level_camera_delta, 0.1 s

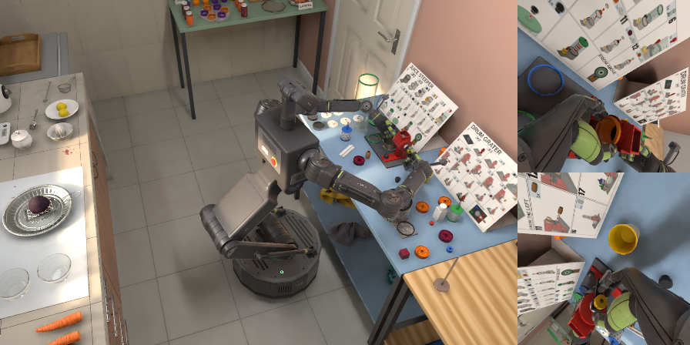R 740 1454 1536, -13 -5 99, 25 97 8, 35, tips 15 22 125, 24 72 126, 6 72 125, -10 40 65, -22 39 59. L 704 1454 1651, 31 2 -95, -70 -67 -24, 50, tips 15 -15 124, 24 -79 126, 7 -80 125, -10 -43 56, -22 -42 51. Base. Camera 1569, 0 72 69, 100 0 0

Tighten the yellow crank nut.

R493497498500500500501t500500500i500500500m500500500r500500500l501501501 L500500499500500500485t502464490i498519497m499518495r500501500l501500500
